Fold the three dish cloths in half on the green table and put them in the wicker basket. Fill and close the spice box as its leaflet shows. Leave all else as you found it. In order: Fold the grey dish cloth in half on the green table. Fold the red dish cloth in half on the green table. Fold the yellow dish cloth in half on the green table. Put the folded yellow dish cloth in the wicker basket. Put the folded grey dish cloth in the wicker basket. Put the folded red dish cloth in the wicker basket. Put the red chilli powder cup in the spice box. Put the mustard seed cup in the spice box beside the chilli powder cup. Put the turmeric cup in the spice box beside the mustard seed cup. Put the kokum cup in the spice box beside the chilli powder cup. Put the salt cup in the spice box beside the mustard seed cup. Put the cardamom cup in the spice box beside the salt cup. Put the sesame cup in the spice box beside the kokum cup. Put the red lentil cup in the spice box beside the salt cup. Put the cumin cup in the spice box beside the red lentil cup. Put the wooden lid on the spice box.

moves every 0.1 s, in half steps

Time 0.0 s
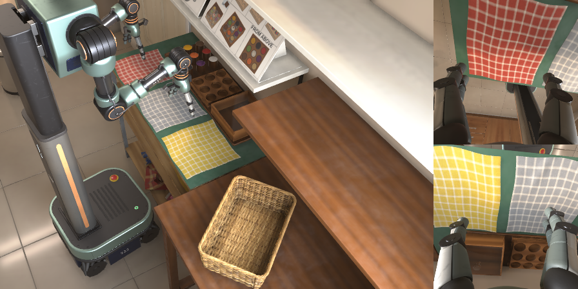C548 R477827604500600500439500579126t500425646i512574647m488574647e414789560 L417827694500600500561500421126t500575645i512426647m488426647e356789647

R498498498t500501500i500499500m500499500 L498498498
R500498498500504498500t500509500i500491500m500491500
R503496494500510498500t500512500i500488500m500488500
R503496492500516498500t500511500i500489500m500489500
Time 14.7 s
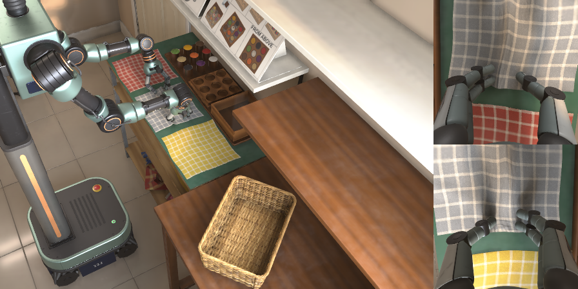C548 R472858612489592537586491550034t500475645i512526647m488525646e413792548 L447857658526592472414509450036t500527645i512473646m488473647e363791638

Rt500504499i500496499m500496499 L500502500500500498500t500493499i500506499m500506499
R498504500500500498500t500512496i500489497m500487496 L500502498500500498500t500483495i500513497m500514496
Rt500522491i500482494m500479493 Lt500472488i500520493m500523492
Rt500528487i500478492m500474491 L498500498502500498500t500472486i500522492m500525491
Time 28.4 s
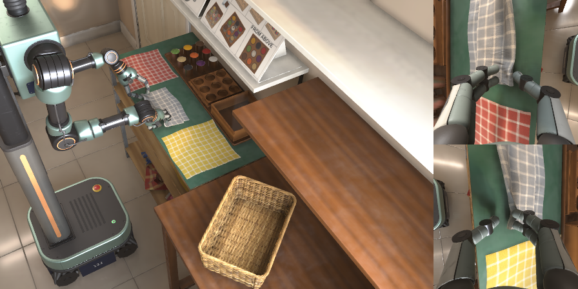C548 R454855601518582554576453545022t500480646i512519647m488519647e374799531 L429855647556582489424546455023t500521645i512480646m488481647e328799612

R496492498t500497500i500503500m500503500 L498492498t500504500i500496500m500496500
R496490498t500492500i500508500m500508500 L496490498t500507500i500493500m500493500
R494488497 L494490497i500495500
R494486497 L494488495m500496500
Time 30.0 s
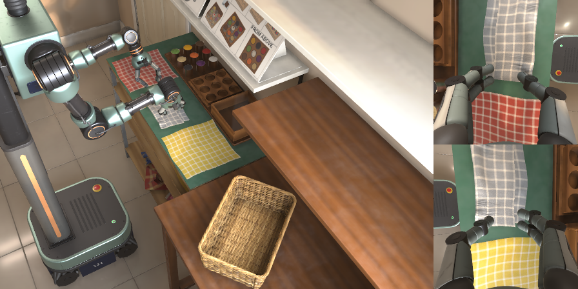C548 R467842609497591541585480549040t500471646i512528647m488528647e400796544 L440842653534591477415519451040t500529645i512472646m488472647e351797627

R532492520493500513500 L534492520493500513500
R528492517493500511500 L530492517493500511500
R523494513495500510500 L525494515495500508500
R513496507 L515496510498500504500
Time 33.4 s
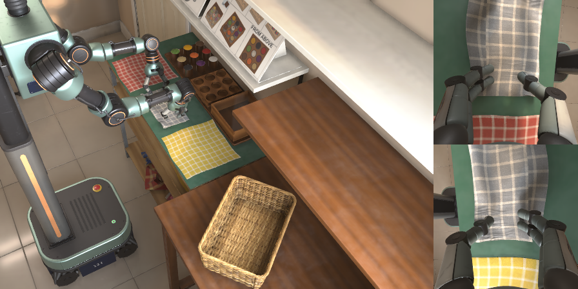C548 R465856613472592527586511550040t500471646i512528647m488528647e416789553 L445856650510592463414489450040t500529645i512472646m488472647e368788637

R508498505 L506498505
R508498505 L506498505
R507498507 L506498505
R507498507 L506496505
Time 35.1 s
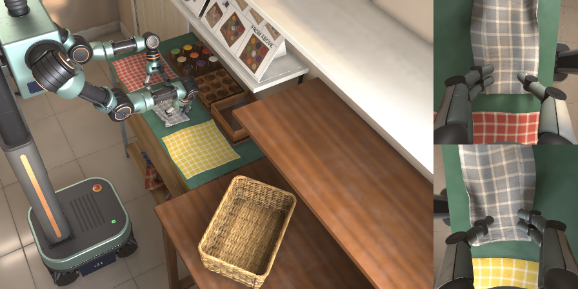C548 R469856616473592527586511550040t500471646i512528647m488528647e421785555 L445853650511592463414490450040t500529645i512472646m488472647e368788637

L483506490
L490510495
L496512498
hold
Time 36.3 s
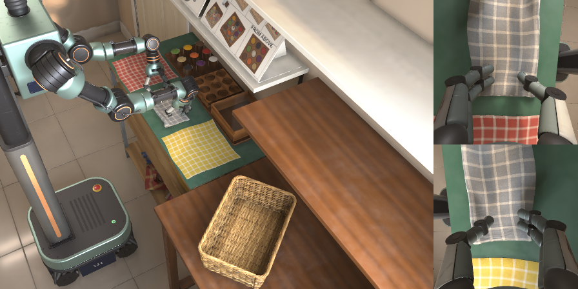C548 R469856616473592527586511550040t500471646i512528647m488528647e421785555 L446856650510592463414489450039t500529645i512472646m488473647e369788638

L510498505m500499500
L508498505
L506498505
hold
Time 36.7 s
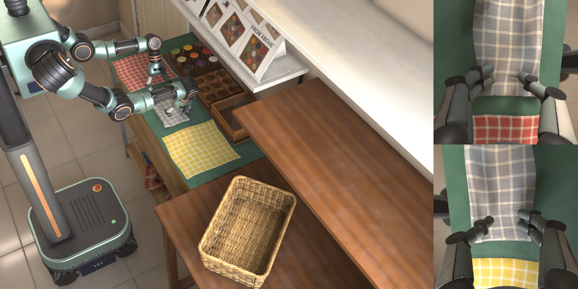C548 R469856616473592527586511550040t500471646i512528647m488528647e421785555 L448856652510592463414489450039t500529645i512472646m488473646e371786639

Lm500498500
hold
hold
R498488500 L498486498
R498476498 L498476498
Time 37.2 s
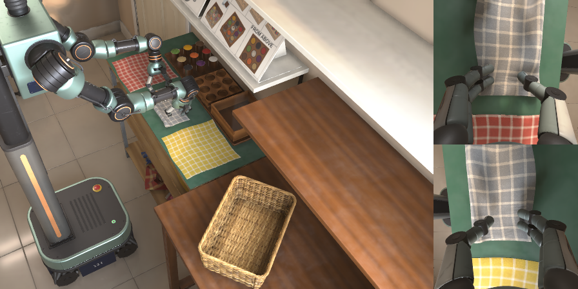C548 R469855616472592527586511550040t500471646i512528647m488528647e421785555 L448855652511592463414490450040t500529645i512472646m488472646e371786639

R498468498502500496500 L498468500502500498500
R496464496505500494500 L496464500503500494500m500501500
R497462492505500490500 L492460501505500490500
R497462488507500487500 L488462503507500487500
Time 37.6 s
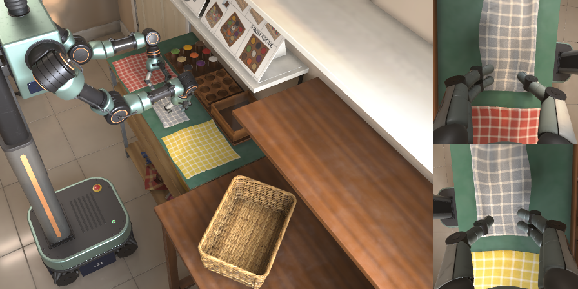C548 R469848616477593530586506550040t500471646i512528647m488528647e417788554 L447848652514593465414494450040t500529645i512472646m488472646e367788637

R496462483508500485500 L485462506510500485500
R496466479507500487500 L481464510507500487500
R498472480507500489500 L481470510505500489500
R500478480507500491500 L485478508505500490500
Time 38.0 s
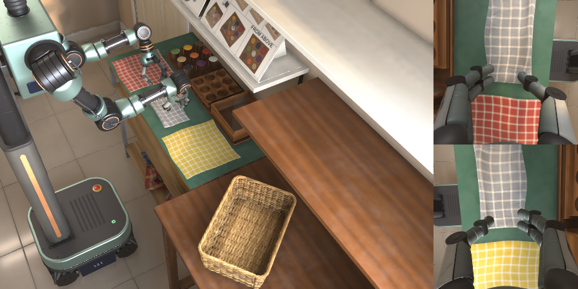C548 R469841612486593535586494550040t500471646i512528647m488528647e410792549 L444841654524592470414506449039t500529645i512472646m488472646e360793633

R499488488 L491488505
L496496502502500498500
hold
hold
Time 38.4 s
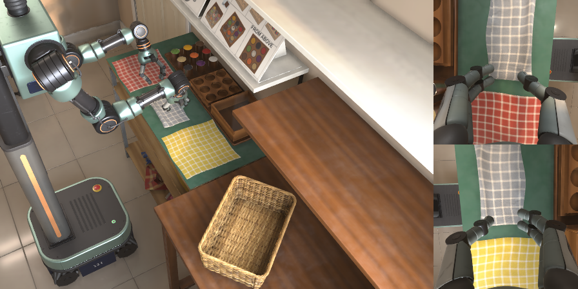C548 R469840611488592536586492550040t500471646i512528647m488528647e409793547 L443839655526592472414509450039t500529645i512472646m488472646e358794633

hold
B500506500
B500517500
B500530500
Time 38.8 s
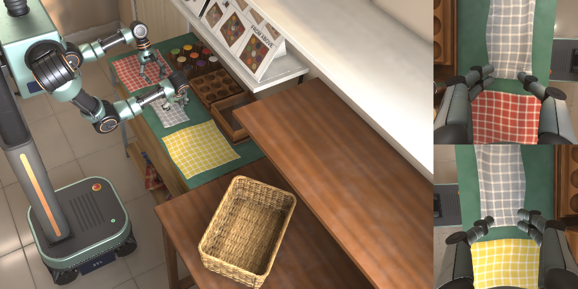C548 R468840612488592537586492550040t500471646i512528647m488528647e407793550 L442839656526593473414509450039t500529645i512472646m488472646e357794635

B500542500
B500550501
L496498504 B500558501
B500562500
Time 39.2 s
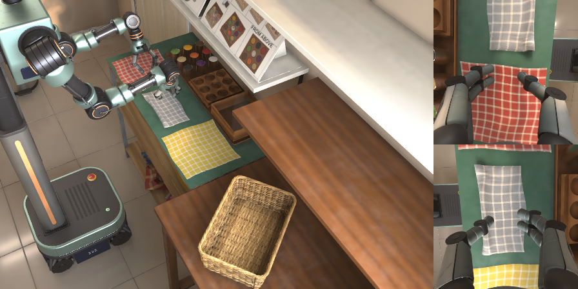C548 R457840632488592536586492550040t500471646i512528647m488528647e397793568 L431839676526592472414509449039t500529645i512472646m488472646e346794653

B500564500
B500565501
B500563501
B500556500
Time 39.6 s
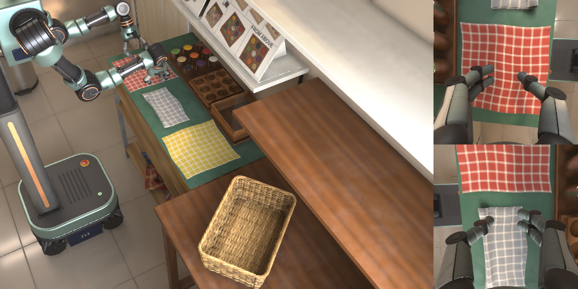C548 R443840656488592536586492550040t500471646i512528647m488528647e383793592 L417839700526592472414509449039t500529645i512472646m488472646e332794677

B500549500
B500540500
B500529500
B500517501
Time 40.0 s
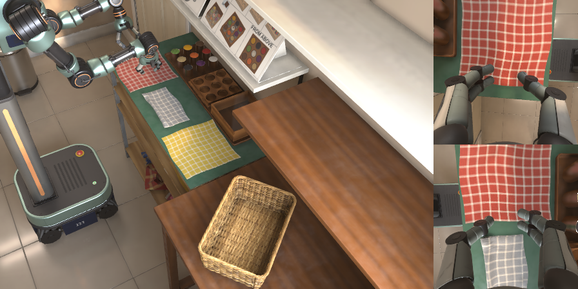C548 R433840672488592536586492550040t500471646i512528647m488528647e373793608 L407839716526592472414509449039t500529645i512472646m488472646e323794693

hold
hold
hold
hold
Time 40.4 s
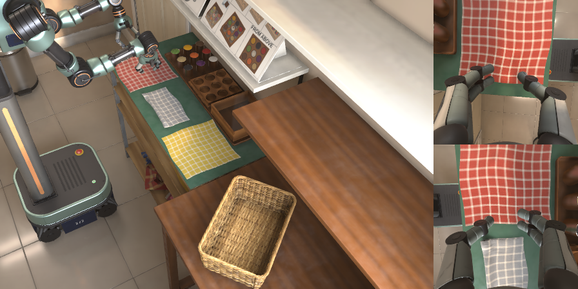C548 R433840672488592536586492550040t500471646i512528647m488528647e373793609 L407839716526592472414509449039t500529645i512472646m488472646e322793694

hold
hold
hold
hold
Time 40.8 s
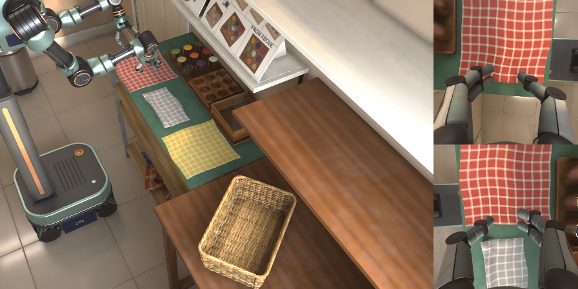C548 R433840673488592536586492550040t500471646i512528647m488528647e373793609 L407839717526592472414509449039t500529645i512472646m488472646e322794694

hold
R502504500t500495500i500505500m500505500 L504504502t500506500i500494500m500494500
R504510504t500492500i500509500m500509500 L507510507t500509500i500491500m500491500
R505516509m500508500 L511516511
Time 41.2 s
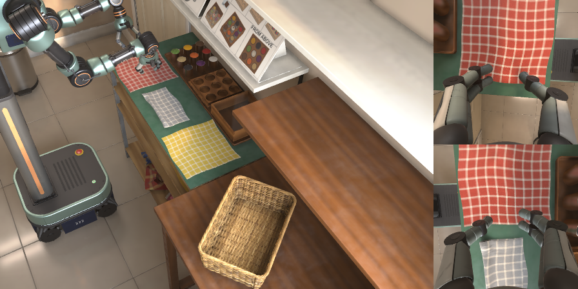C548 R434841673488592536586492550048t500467646i512532647m488532647e373793609 L408840717526592472414509449048t500534646i512468647m488468646e323793695

R505520509 L511520511t500504500
R507522507 L511522511500500502500
R507524507500500500500 L511524509
R504524504 L509526507
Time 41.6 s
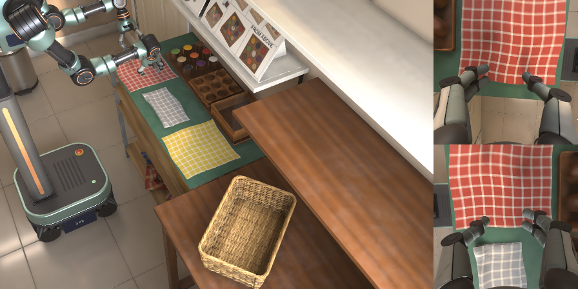C548 R435845675487592536586492550056t500463646i512536647m488536647e376792610 L410845720525593472414508449056t500537645i512464646m488464646e326791698

R502526502 L505528507500502500500
R500528502 L502530502
R500528500 L500528500
R498528500 L498526500
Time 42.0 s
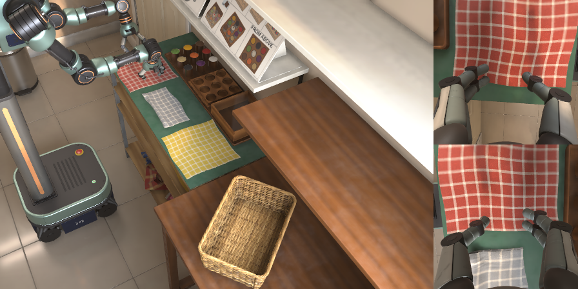C548 R436852676487592536586492551056t500463646i512536647m488536647e377792611 L412852721524593471414507450056t500537645i512464646m488464646e327790700

R498524498 L498524500
R498520498500500500500 L498520498
R498516498 L498516498
R498510500 L498510500
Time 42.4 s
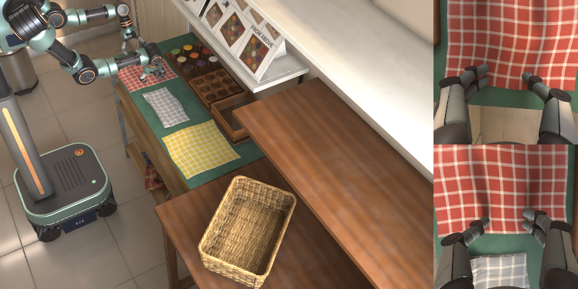C548 R436857676487592536586492551057t500463646i512536647m488536647e378791611 L412857721525593471414507450056t500537645i512464646m488464646e328790701

hold
Rt500499500
L498504500
hold
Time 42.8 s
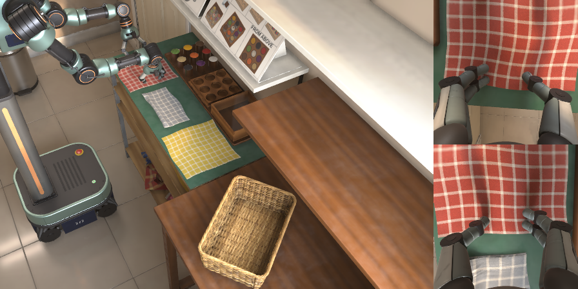C548 R436857676487592536586492551057t500463646i512536647m488536647e378791611 L412857721525593471414507450056t500537645i512464646m488464646e328790701

hold
R498504498i500499500
Rt500506499i500495499m500495499 L498502500t500494500i500504500m500504500
Rt500517497i500487498m500487498 Lt500484497i500512498m500512498
Rt500521495i500485497m500484497 Lt500479495i500516497m500516497
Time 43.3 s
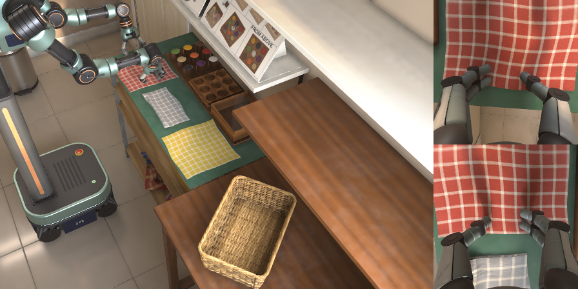C548 R436858676487592536586493551048t500466645i512532646m488532646e378791611 L412857721524593471414507450048t500533645i512468646m488468646e328790701

Rt500529491i500479495m500479495 Lt500472491i500522495m500521495
R496500498500500498500t500523492i500480495m500479495 L498500498500500498500i500517496m500518496
Rt500487505i500508503m500506503 Lt500513505i500492503m500493503
R496496500502500498500t500481508i500513504 L496496498502500498500t500518507i500488504m500487505
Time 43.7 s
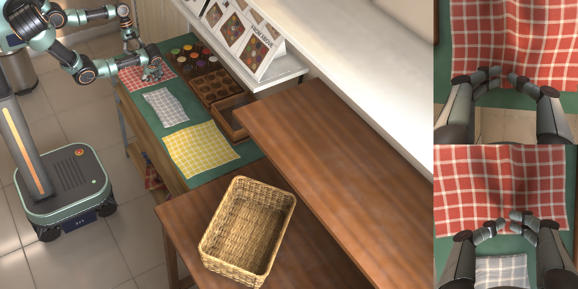C548 R436858676488592536586492551015t500485642i512518644m488516644e377791611 L412858721525592471414508450018t500517642i512481644m488482644e327790701

R498496500i500513504m500518506 L496496498502500498500m500484506
R500500500502500498500t500495502i500503501 L498500500500500498500t500504502i500498501
L500502500500500498500m500496501
R500502500500500498500t500501501i500497501m500500501 Lt500493499i500506499m500505499
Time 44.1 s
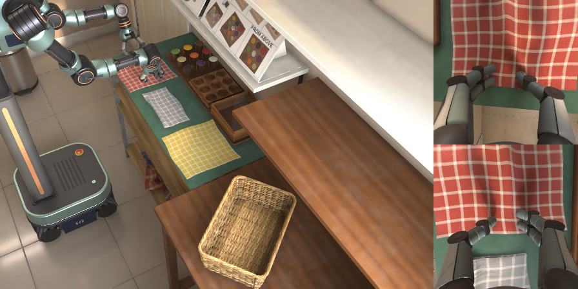C548 R436857676489592537586490550034t500475645i512525646m488528648e377792610 L411857721527592472414510450034t500526645i512475646m488473647e326791700

Rt500508498i500494499m500491498 L502502500502500498500t500482494i500514496m500516495
R500504500500500498500t500519493i500486496m500481494 Lt500472488i500521492m500524491
Rt500530486i500478491m500473490 L500500498500500498500t500473487i500521492m500524491
R494502497502500498500t500526487i500479491m500475490 L498498498500500496500t500487495i500512497m500513496
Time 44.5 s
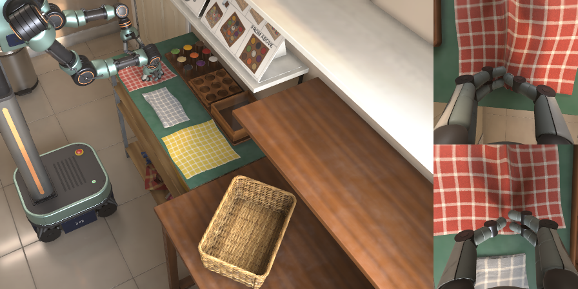C548 R436858676490592537586489550000t500498636i512508641m488508641e376792610 L412858721528592473414511450000t500504637i512494640m488491642e326791700

R494498497502500496500t500514495i500487496m500485495 L496498498502500496500t500497501i500503501m500506500
Rt500483510i500511506m500511506 Lt500502503i500497503m500503501
R498496500502500496500t500482510i500511506 L498498500502500496500t500507505i500494504m500499502
R500498500502500496500t500487507i500506504m500507504 Lt500505504i500495503m500500501
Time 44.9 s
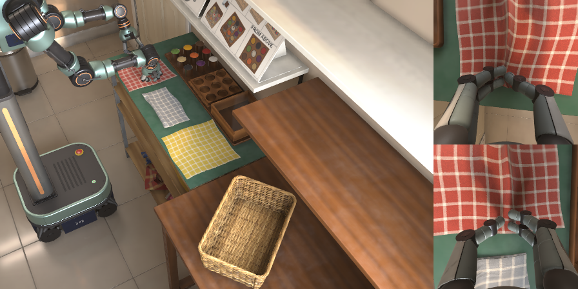C548 R436858676492592539585486550008t500487644i512514646m488511644e374793609 L412858721530592475414514450000t500508642i512492643m488491644e325792699

R500496498502500496500t500500501i500500501m500502502 L498498500502500496500t500500501i500499501m500502500
R498496498503500494500t500510496i500492497m500494498 L496496498503500494500t500496499i500502500m500504499
Rt500512496i500492497m500492497 Lm500504499
Rt500509496i500493497m500492497 Lt500500501i500500501m500501500
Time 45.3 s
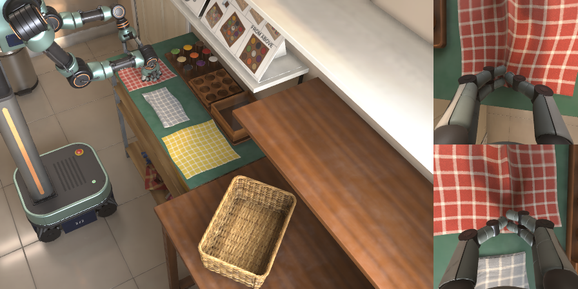C548 R436857675495591540585483550000t500496641i512508644m488507644e372794608 L411857721533591476415517450000t500507642i512493644m488492644e323793697

Rt500492504i500504503m500505503 Lt500503502i500497502m500499501
Rt500493504i500505503m500505503 Lt500500501i500500501m500501500
Rt500500501i500500501m500500501 Lt500498499i500501500m500502500
R498496500t500502502i500497501m500497501 Lt500493497i500505498m500506498
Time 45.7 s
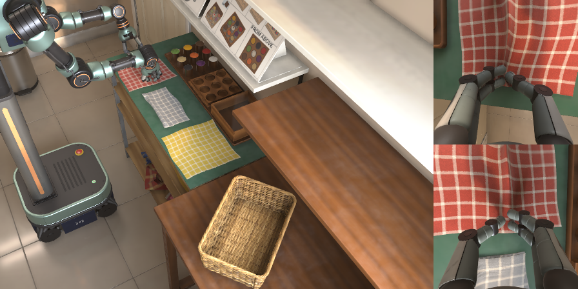C548 R436857676495591540585483550001t500492644i512510646m488510646e372794608 L412857721533591476415517450000t500507643i512493644m488493645e323793697

Lt500491495i500507497m500508497
Rt500502502i500497501m500496501 Lt500491496
Rt500505500i500495500m500495500 Lm500509497
Rt500506500i500495500m500494500 Li500504499
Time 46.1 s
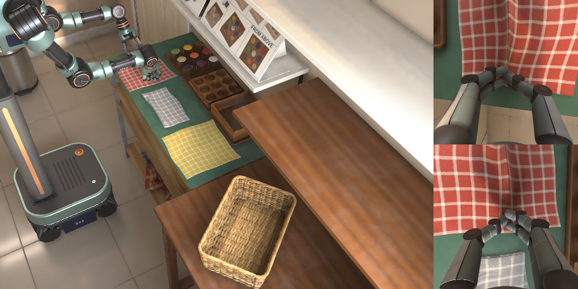C548 R436857676495591540585482550000t500495646i512506647m488506647e372794608 L411857721533591476415517450000t500506643i512496643m488492645e323793697

Ri500494500m500493500 Lt500491496
Rt500506497i500495498m500494497 Li500505499
Rt500518490i500486493m500485492 Lt500490495m500510496
Rt500528481i500477487m500476486
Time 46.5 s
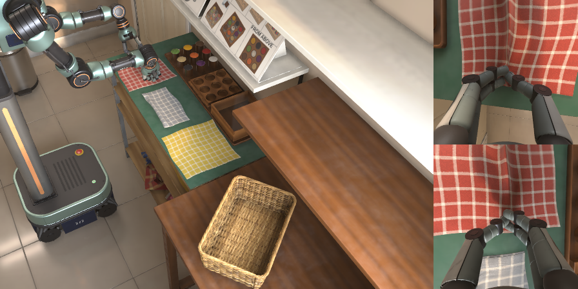C548 R436857676495591540585482550000t500498645i512503647m488503647e372794608 L411857721533591476415517450000t500506643i512497644m488492645e323793697

Rt500531478i500474485m500473485
Ri500475485
Rt500525481m500477486
Rt500522484i500482489m500482489
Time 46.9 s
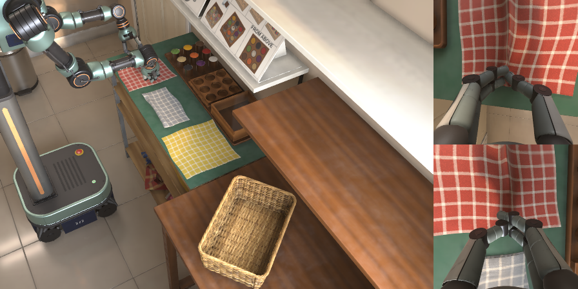C548 R436857676495591540585483550000t500509640i512494642m488493642e372794608 L411857721533591476415517450000t500506643i512497644m488492645e323793697

R500494500t500518486i500485491
R500488498
R498482498t500514489i500487492m500487492
R498484498t500502498i500498498m500498498
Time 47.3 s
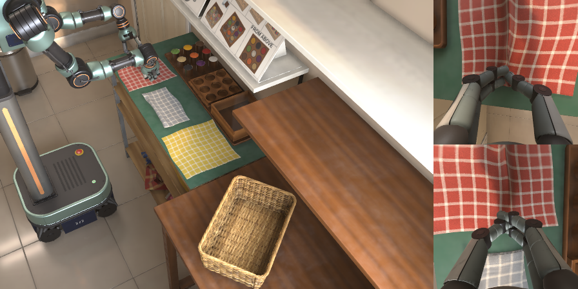C548 R436855675495591540585483550000t500510639i512494642m488493643e372794608 L411857721533591476415517450000t500506643i512497644m488492645e323793697

R500486502t500488505i500507502m500508502
R502490502t500476506i500519504m500522504
R506494505500500504500t500481507i500512504m500513504 L500498500
R509498507493500513500t500473508i500520505m500520505
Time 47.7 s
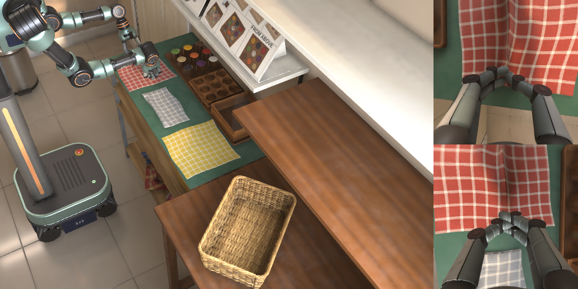C548 R437854676493592539585485550000t500506638i512497642m488497642e373793609 L412857721533591476415517450000t500506643i512497644m488493645e323793697

R511500507490500517500t500469507i500526505m500522505
R508498503t500464507i500532506m500537506
Rt500461507i500540507
Rt500473503i500527503m500529503 L496496498t500489495i500505498m500511496
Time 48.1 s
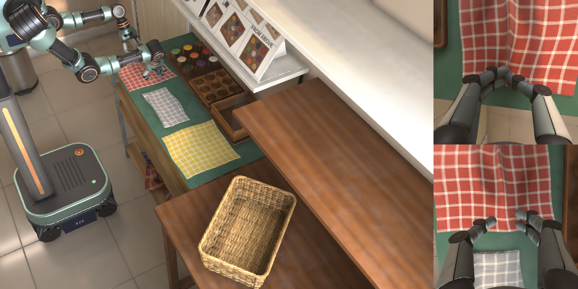C548 R438854677487592536586492550041t500471645i512529648m488528648e380790612 L412857721533591476415517450000t500506643i512497644m488493645e323793697

Ri500514500m500513500 Lt500488494i500506497m500512495
R498498500i500505499 Lt500490495i500505498m500510496
Lt500489495m500511496
Rt500499500
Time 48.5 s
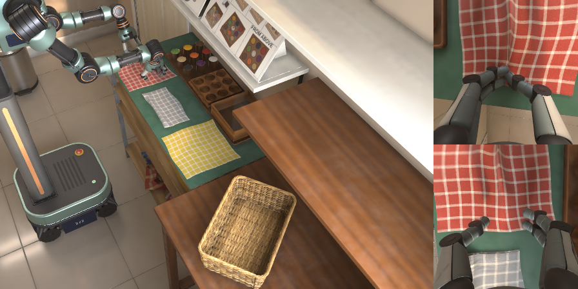C548 R438854677487592536586492550057t500463645i512537647m488537647e379790612 L412857721533591476415517450000t500506644i512497644m488493646e323793697

R498500500m500500499
R498506500
R498510500
R498514498 Li500506497
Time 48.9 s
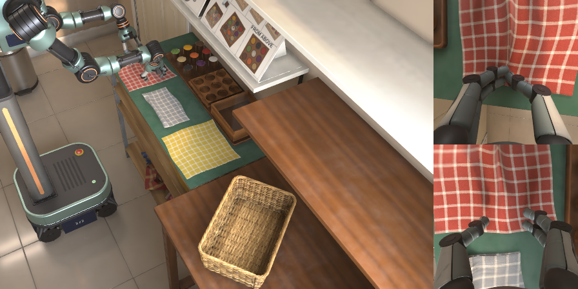C548 R438856677487592536586492550058t500462645i512537647m488537647e380790612 L412857721533591476415517450000t500506644i512497644m488493646e323793697

R498516498i500499499
R498512498
R498508500
R498506498
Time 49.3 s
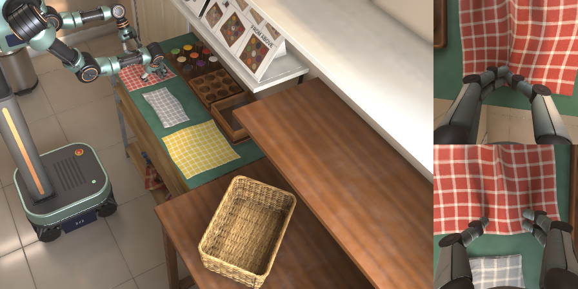C548 R438857677487592536586492551057t500462645i512536646m488537647e380790612 L411857721533591476415517450000t500506644i512498644m488493646e323793697

hold
Rt500500501 Lt500488494
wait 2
Rt500501500i500499500m500499500
Rt500511499i500492499m500492499
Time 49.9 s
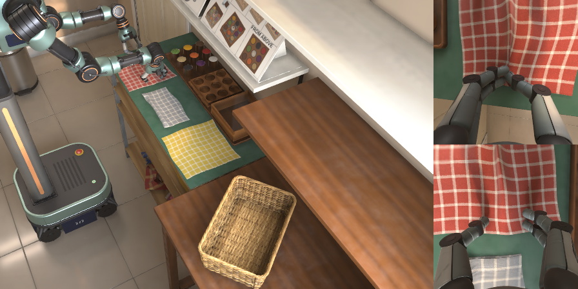C548 R438857677486592536586493551057t500462645i512536646m488537647e381789612 L411857721533591476415517450000t500506644i512498644m488493646e323793697

Rt500523495i500483497m500482497 Lm500512495
Rt500534489i500475494m500474494
Rt500531488i500476493m500475493
R496502498500500498500t500488504i500507503m500505502
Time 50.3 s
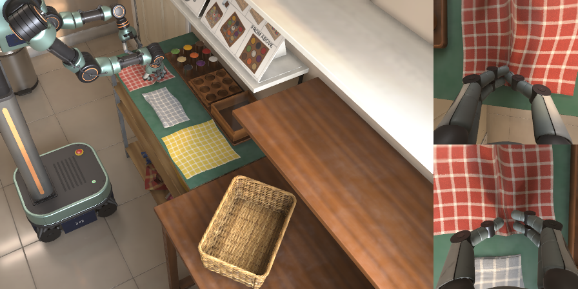C548 R438858677487592536586492551005t500493636i512513641m488516642e381790612 L412857721533591476415517450000t500506644i512498644m488493646e323793697

Rt500478509m500515505
Rt500481508i500514505m500518506
R498500500502500498500t500492503m500517506 Li500503499
Rt500497501m500506502
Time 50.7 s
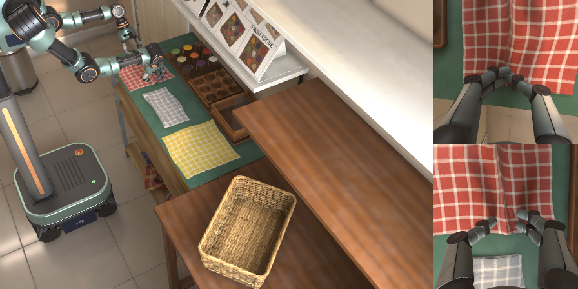C548 R438858677488592536586491550032t500476644i512526646m488524646e380790612 L411857721533591476415517450000t500506644i512500643m488493646e323793697

Rt500503500i500496499m500497500
R498504500500500498500t500510498i500491498m500491498
Rt500519493i500484495m500483495
R496504498500500498500t500528487i500478492m500475491
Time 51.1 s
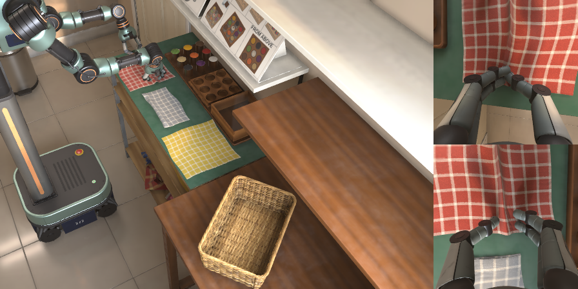C548 R438858677490592537586489550018t500484642i512518644m488521646e379790611 L411857721533591476415517450000t500506644i512500643m488493646e323793697

R494502497502500498500t500522490i500481494m500477492
R496500498t500487507i500508505m500506504
R498498498502500498500t500488508i500509506m500505504
R498500498t500492506i500506503m500503502
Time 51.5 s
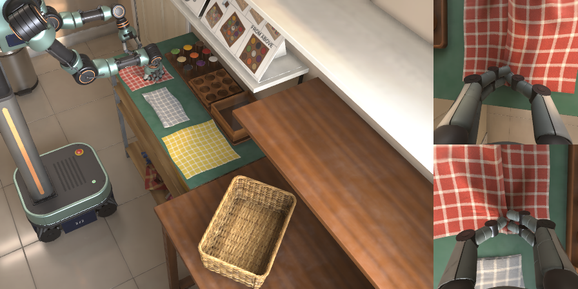C548 R438858677491592539586487550005t500489642i512512645m488510644e378791611 L411857721533591476415517450000t500506644i512500643m488493646e323793697

R498502500500500496500t500499502i500501501m500503502
R498502500502500496500t500498502i500499501m500503503
R498498500502500496500t500505498i500495499m500498500
R500498500503500494500t500515493i500486495m500490497
